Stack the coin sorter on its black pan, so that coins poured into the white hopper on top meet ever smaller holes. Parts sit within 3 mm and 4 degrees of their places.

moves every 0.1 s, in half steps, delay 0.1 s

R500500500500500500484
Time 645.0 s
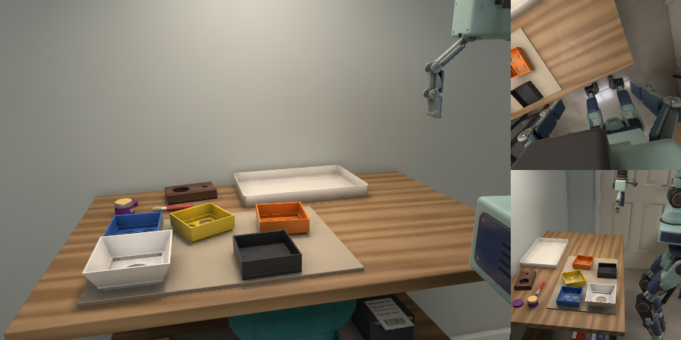C516 R591523404500600501600500500138e596408328

R489506506
R470516513
R447528523503498499500
R426540531504498500500
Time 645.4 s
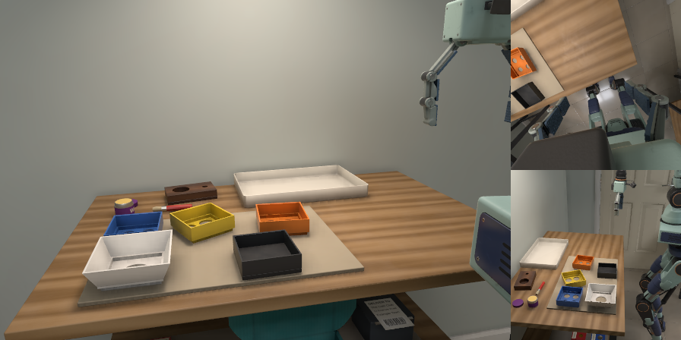C516 R587526406500600501600500500122e595408331

R415546535506498501500
R412548538508498501500
R412548538508498501500
R412548538510498502500
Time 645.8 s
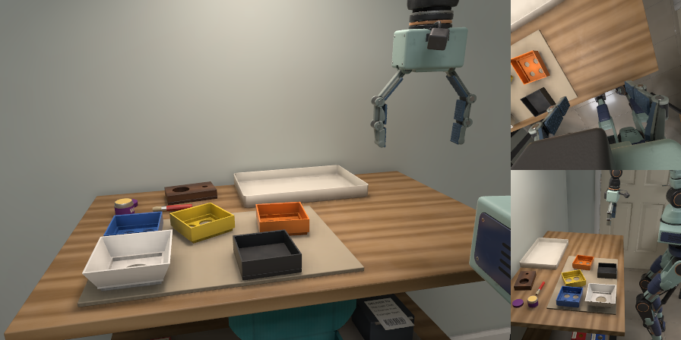C516 R568536413500600505600500501122e590410343

R411548540510496502500
R409546539510496502500
R411548540511496500500
R409548539511496500500
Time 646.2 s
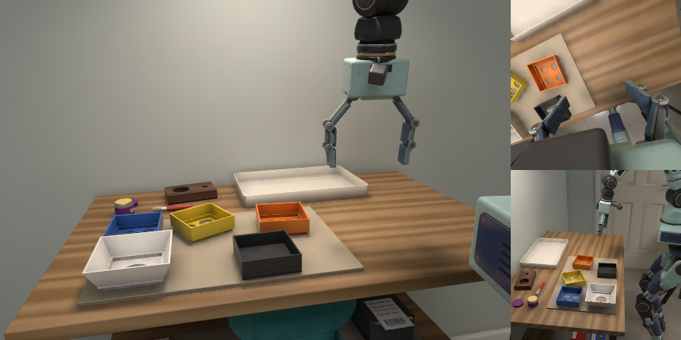C516 R548546422500599511600500504122e581416357

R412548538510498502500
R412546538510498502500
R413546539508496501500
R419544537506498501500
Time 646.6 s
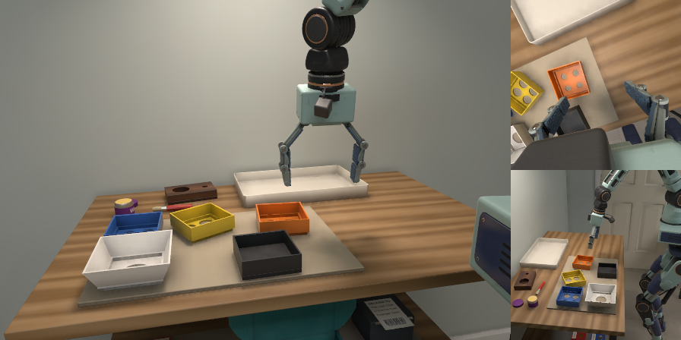C516 R528557430499599517600500506122e567425367

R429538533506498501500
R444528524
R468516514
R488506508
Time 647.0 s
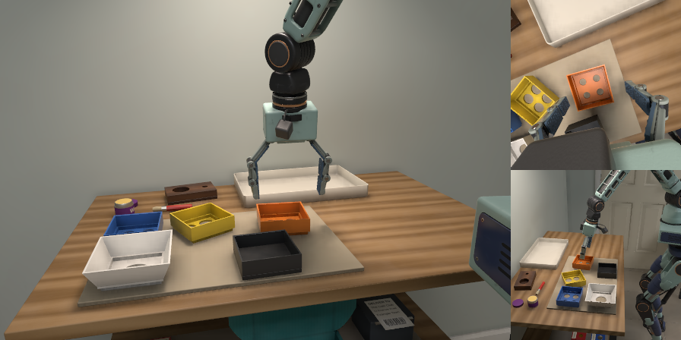C516 R514564436500598520600499507122e556435373

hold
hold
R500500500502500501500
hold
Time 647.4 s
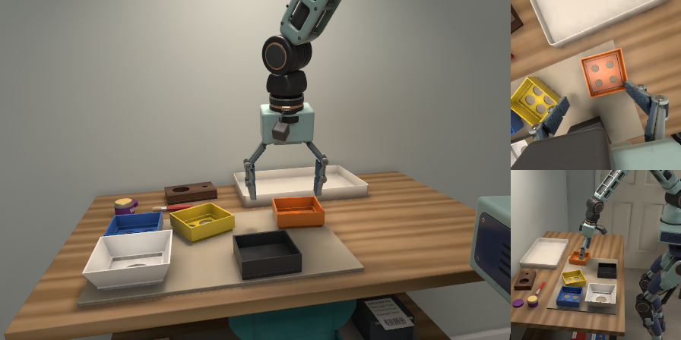C516 R514565436499598520600500507122e555436373

R504502502
R512508514
R521518527500502500500
R531530540
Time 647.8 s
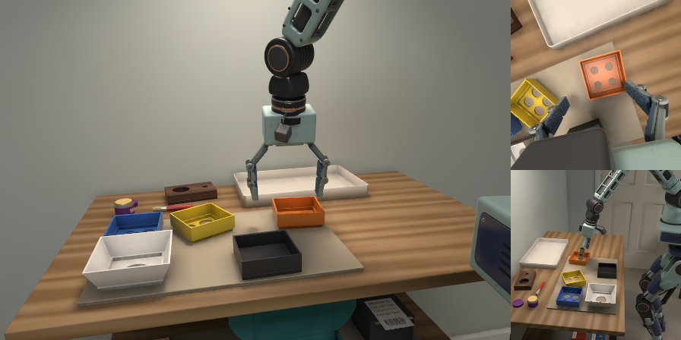C516 R515566438499598521600500507122e555436374

R533540545500502500500
R522544529
R510542513
R501530503
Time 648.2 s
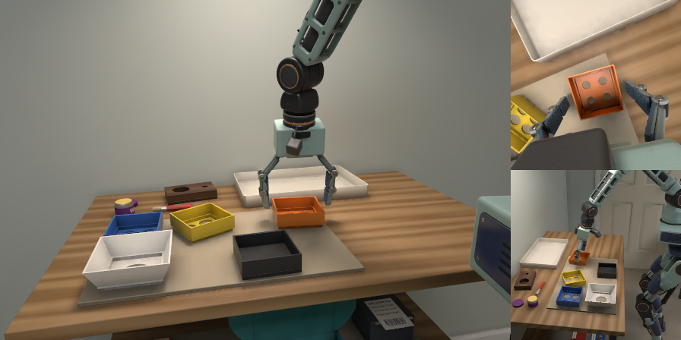C516 R521575445499598520600500505122e556442381

R502518501
hold
R500502500
hold
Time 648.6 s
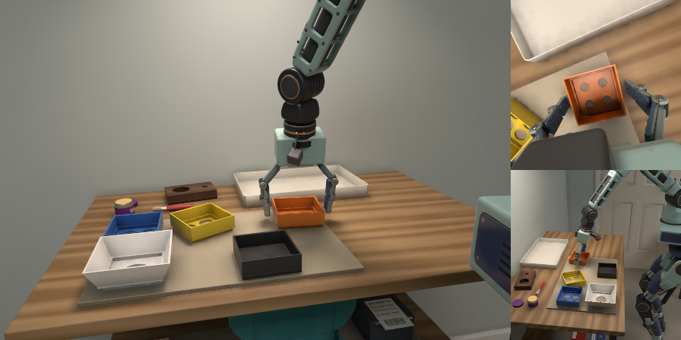C516 R521578446499598521600500505122e555445382

hold
R500498500500500500472
hold
R500500500
hold
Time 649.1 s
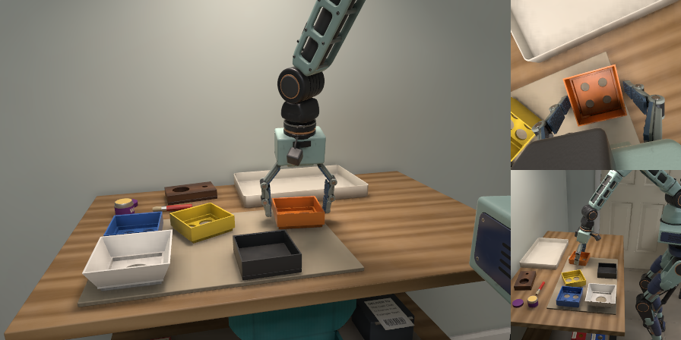C516 R521578446499598521600500505112e555445382

hold
hold
R500496500
R498478495
R493456486
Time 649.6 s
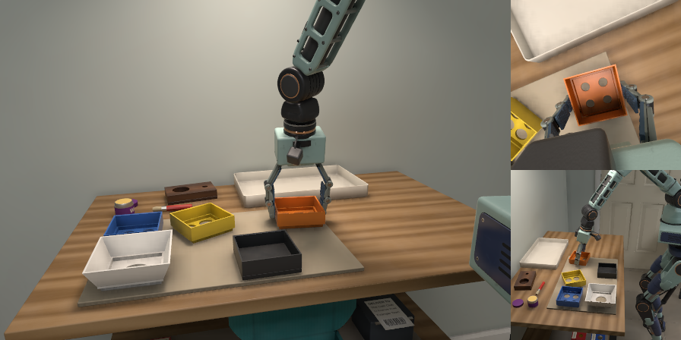C516 R521577445499598521600500505100e555444382

R482446457500496500500
R471448431500494500500
R464462412500492500500
R460476406498490499500
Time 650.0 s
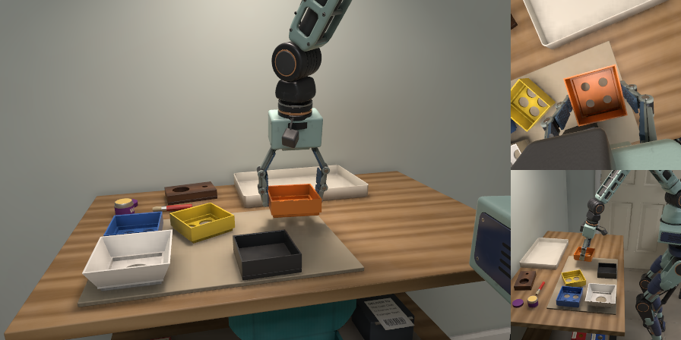C516 R516566434498598522600500508100e556436374

R459482404498490499500
R459484404498490499500
R459488404500490500500
R465494415500492500500
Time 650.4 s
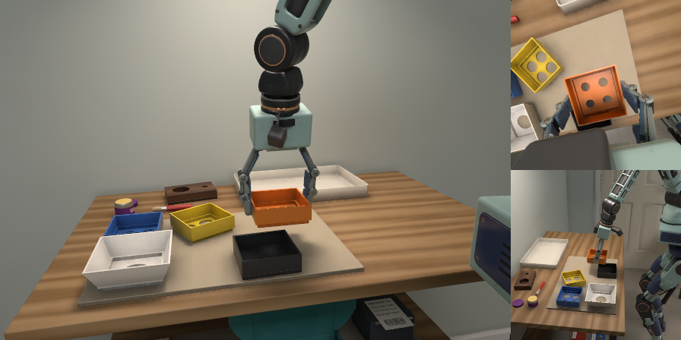C516 R507563413497598521599500516100e553429361

R473504436498494499500
R482514455
R491512481
R498504495
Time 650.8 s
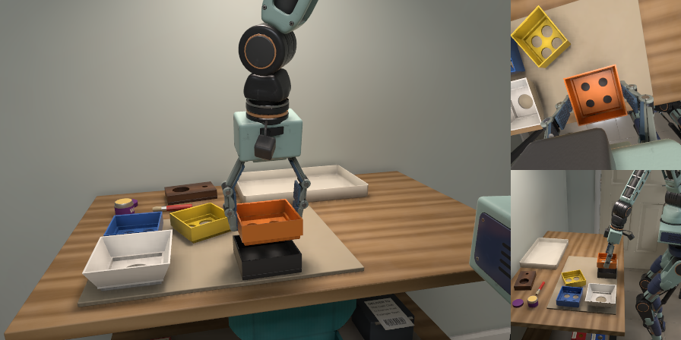C516 R502564400496598521598499520100e549427353

R500500500499498502500
hold
R500500500500500500500
R500502500
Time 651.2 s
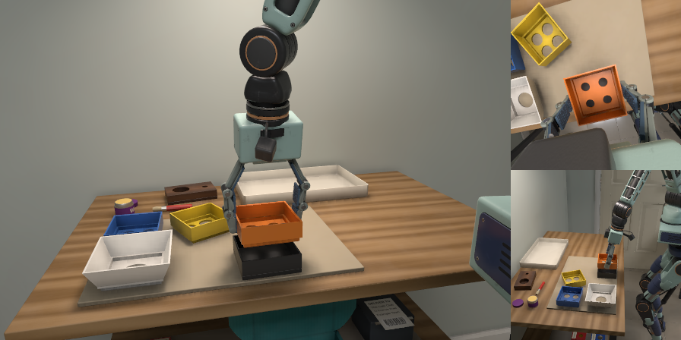C516 R502564400495598520598500521100e550427354

R498514499
R498524499
R498526499
R500520500
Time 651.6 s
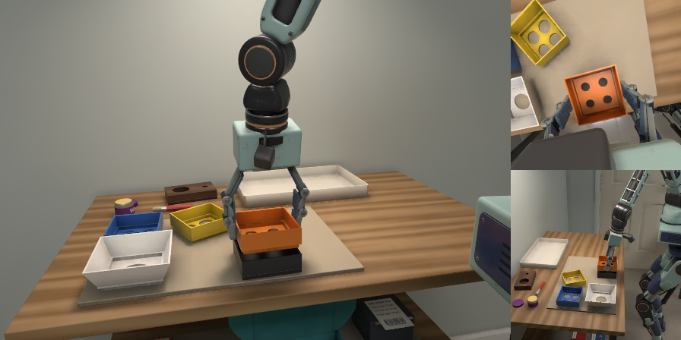C516 R502568400496598520598500520100e548429354

R500514500
R500510500
R500508500
R500508500
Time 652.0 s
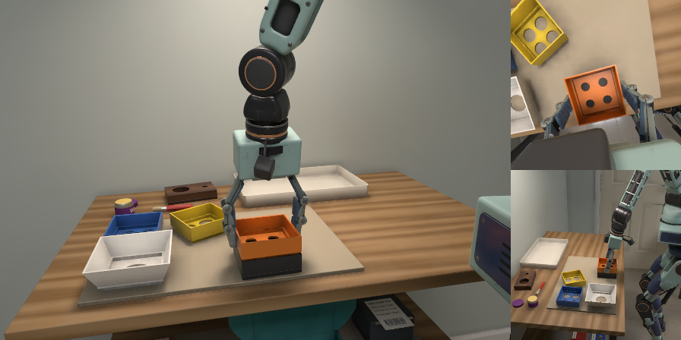C516 R502571400496598520598500520100e545431355

hold
hold
R500502500500500500522
hold
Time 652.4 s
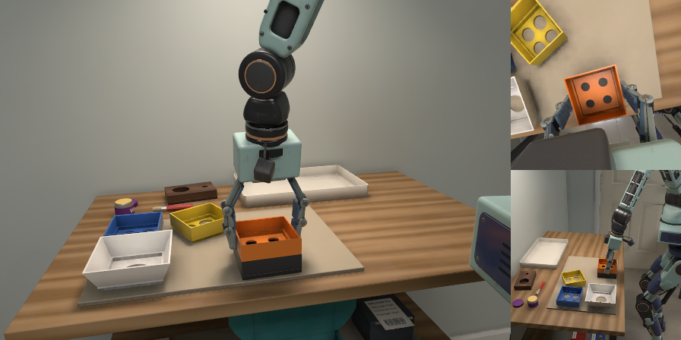C516 R502572400496598520598500520100e545431355

hold
hold
hold
hold
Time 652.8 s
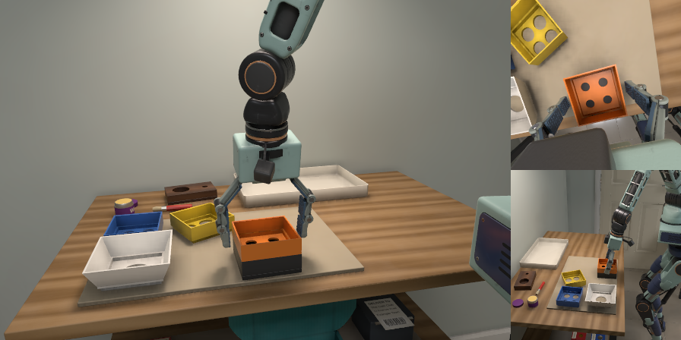C516 R502572400496598520598500520122e545432355

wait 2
R500478500
R492456503
R471440511502502501500
R446442520504502502500
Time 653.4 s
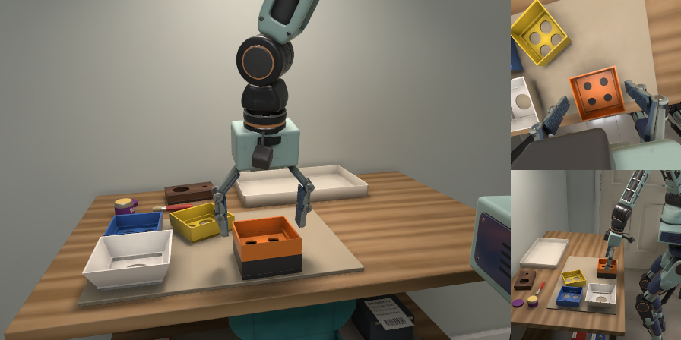C516 R501565401496598521598500520122e547429354

R420464529504502502500
R406492536506502501500
R403510539506502501500
R403514537508502501500
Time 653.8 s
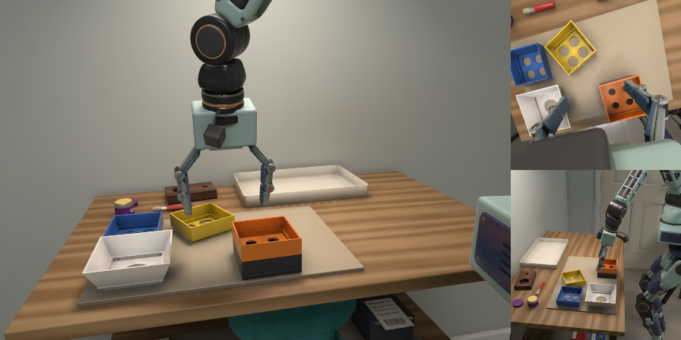C516 R483560407496597524598500518122e543432354

R403514537510502502500
R401516538510502502500
R398516539509502504500
R405516537507502503500
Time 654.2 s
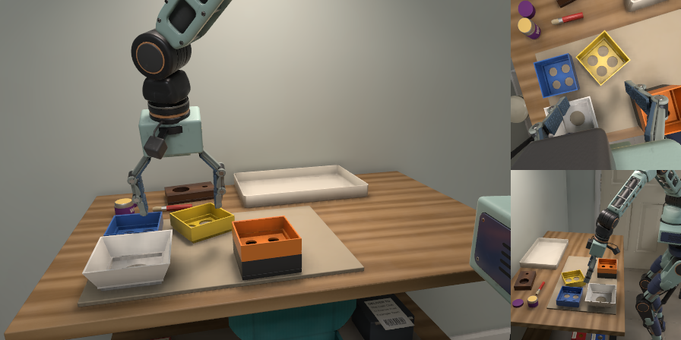C516 R461563415496595529599499516122e530447356

R406514536507500503500
R414514533507500503500
R427510527
R447508523504500502500
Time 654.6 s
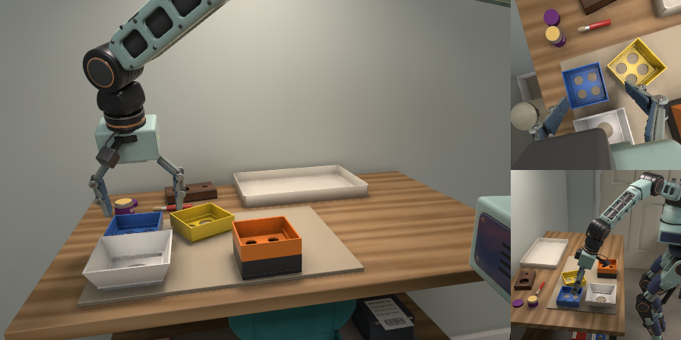C516 R442565422496594534599499515122e520468360

R472504514
hold
hold
hold
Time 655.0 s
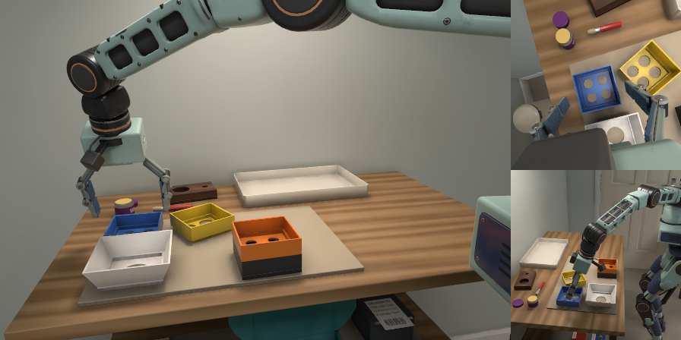C516 R437566425495594534599499515122e516481361

R500516500
R500534500
R500546500
R500546500
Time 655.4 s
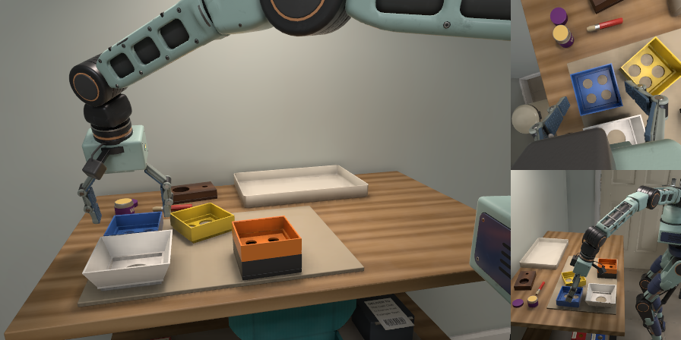C516 R437571425495594535599500515122e516482361

R500534500
R500520500
R500508500
hold
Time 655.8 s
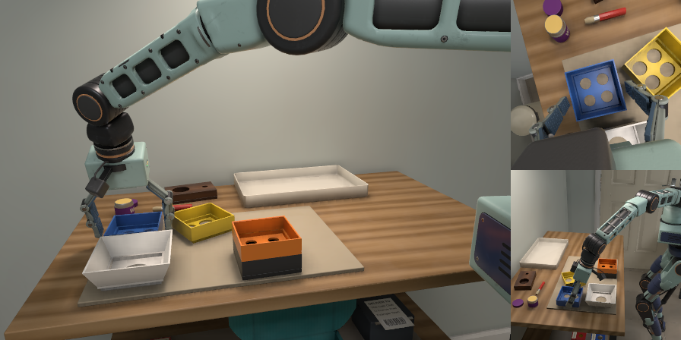C516 R437577425495594535599500515122e516487362

hold
hold
R500500500500500500472
hold
hold
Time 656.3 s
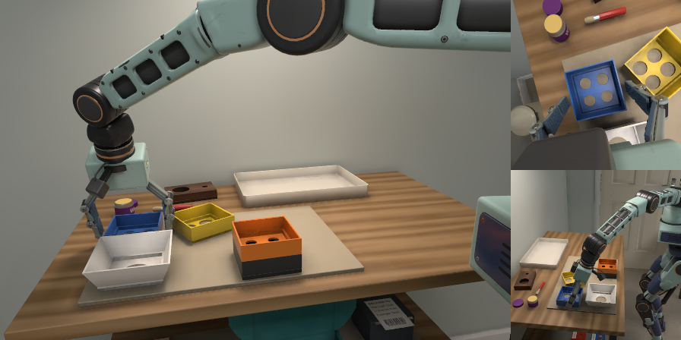C516 R437577425495594535599500515120e516487362

hold
hold
hold
R500488500
R502466501
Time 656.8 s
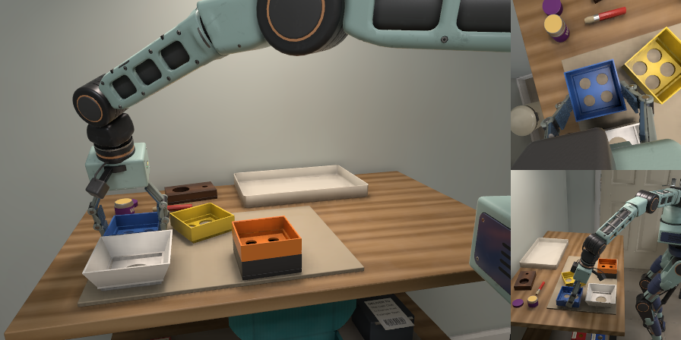C516 R437577425495594535599500515100e516487362

R513440495
R532420486
R556424476
R580450467
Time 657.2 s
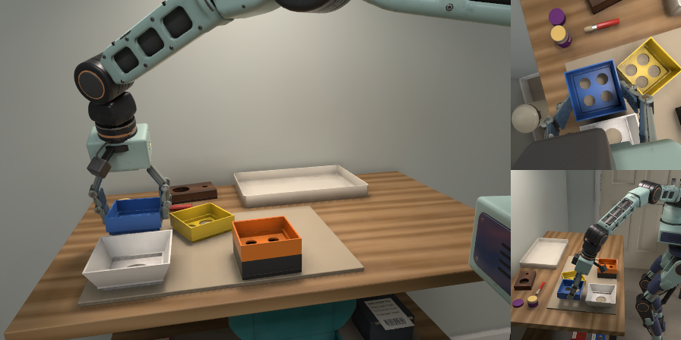C516 R440566423494594535599500515100e518473360

R598476460498498499500
R604488456499498497500
R604496456499498497500
R604498456e551428474
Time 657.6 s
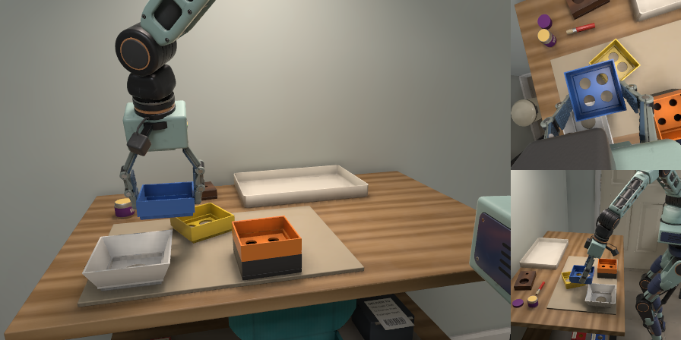C516 R460558415493593535599501517100e529446353

R606498457499498497500e552436475
R604496456
R600496456499498497500
R594496460
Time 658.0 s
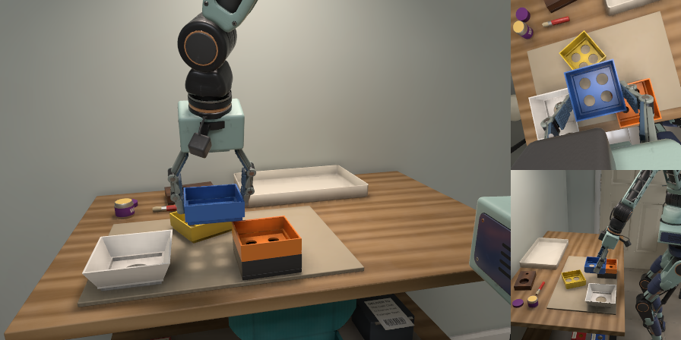C516 R482558406492593535598501519100e540431346

R583498464
R567498472499500497500
R542498483
R518500493
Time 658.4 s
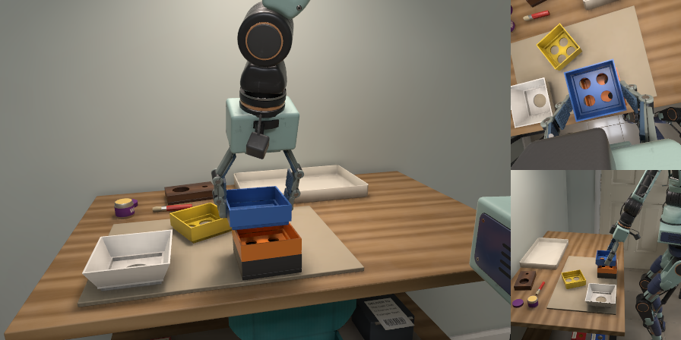C516 R500557398492593535598501520100e549423340

hold
hold
hold
R500514500500498500500
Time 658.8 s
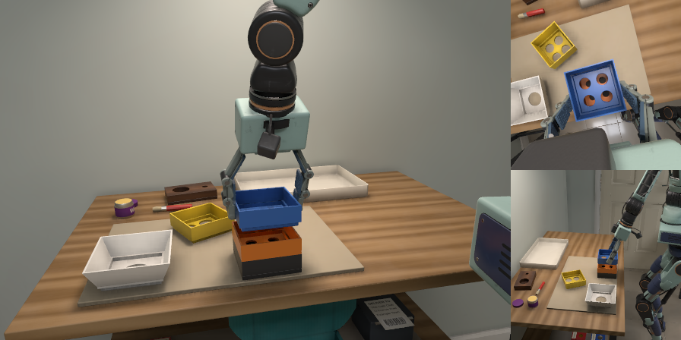C516 R502557397493594534598500520100e550422339

R500526500
R500528500
R500520500
R500514500
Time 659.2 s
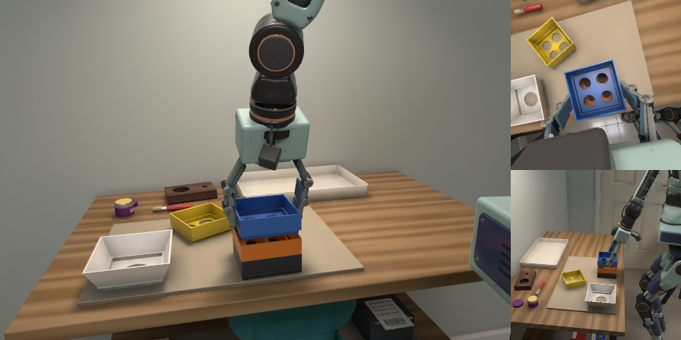C516 R502561397493594534598500520100e547425340

R500510500
R501510498
R501508498
R500504500
